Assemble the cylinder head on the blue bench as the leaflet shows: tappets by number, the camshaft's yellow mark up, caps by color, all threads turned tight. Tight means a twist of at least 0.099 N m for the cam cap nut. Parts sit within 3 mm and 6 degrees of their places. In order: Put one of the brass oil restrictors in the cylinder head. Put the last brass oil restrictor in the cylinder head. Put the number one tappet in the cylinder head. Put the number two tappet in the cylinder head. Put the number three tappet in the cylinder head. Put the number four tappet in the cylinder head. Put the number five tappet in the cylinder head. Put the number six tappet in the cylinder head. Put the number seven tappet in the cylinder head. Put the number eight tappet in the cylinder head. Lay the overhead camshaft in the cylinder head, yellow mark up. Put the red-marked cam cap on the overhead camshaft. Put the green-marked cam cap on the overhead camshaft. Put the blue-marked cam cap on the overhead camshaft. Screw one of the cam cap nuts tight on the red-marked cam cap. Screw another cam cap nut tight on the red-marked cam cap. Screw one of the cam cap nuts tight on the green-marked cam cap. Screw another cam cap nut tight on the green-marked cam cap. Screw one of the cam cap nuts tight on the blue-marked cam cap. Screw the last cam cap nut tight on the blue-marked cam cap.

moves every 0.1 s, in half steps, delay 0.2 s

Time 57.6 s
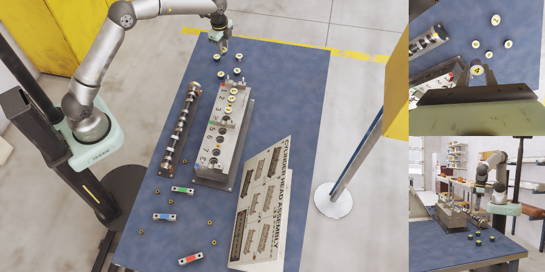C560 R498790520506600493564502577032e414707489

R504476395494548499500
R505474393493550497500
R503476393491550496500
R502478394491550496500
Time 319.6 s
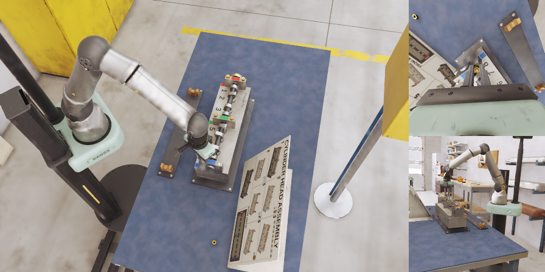C560 R477795397500600500441500581012e408691433

R502500501498612499500
R503500499500612500500
R503500499501612498500
R503500499499614497500
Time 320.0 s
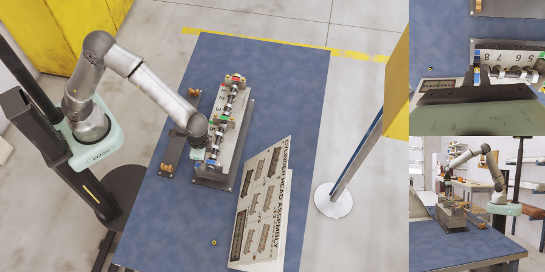C560 R477795397500600500535501594012e411692440

R501500498500614500500
R501500498500612500500
R501500498498612499500
R501500498498614499500
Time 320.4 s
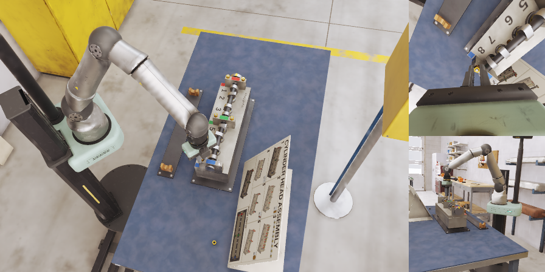C560 R477795397500600500590500544012e413693444

R501500498500614500500
R501500498500612500500
R501500498498612499500
R500500500498614499500e522522542
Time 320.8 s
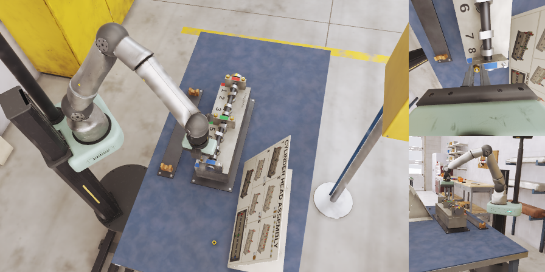C560 R477795397500600500586500450012e418697452

R500500500498606499500
R500500500498564499500
R500500500500522500500
hold
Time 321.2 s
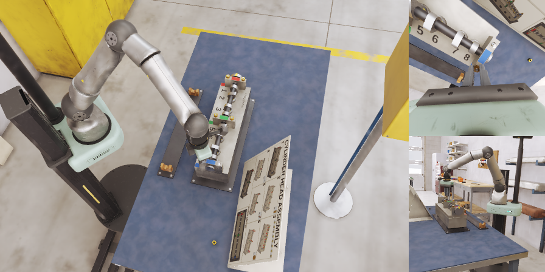C560 R477795397500600500525500403012e422701459

hold
R500500500500498500510
R500500500500500500509
R500500500500500500500
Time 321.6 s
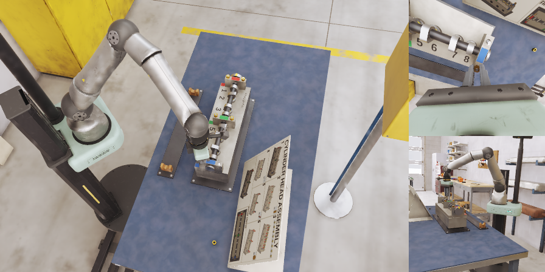C560 R478795397500600500521500402014e422701459

hold
R500500500500492500500
R498500499500454500500
R498500499500412500500
